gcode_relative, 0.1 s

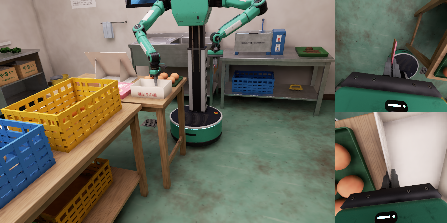R 656 -139 847, 0 -1 -100, 100 1 0, 3. L 485 286 952, 0 0 -100, 1 -100 0, 2. Base. Camera 2244 582 1435, -84 -34 -43, -34 94 -7

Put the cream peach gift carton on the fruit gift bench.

T1 G91 G1 X0.2 Y0.3 Z-0.6 A0.2 B0.4 C0.1 S26.9
T2 G91 G1 X0.0 Y0.0 Z0.0 A0.0 B0.0 C0.0 S0.0
